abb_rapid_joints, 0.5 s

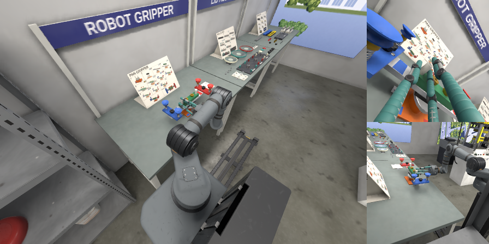R joints 35 51 76 102 58 110 -124, 509 -417 147, 100 1 1, -1 1 100, 33. Torso joints 814. Base. Camera -7 113 793, 44 -47 -77, -73 -69 0
MoveAbsJ [35.0,50.8,76.0,102.0,58.4,109.7,-124.2], vmax, fine, tool0;
g_MoveTo 33.4;
Set_torso [813.9];
Set_base [0.0,0.0,0.0];

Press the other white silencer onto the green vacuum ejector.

MoveAbsJ [37.0,53.1,75.2,103.8,53.8,110.1,-125.5], vmax, fine, tool0;
g_MoveTo 64.4;
Set_base [0.0,-0.1,0.0];
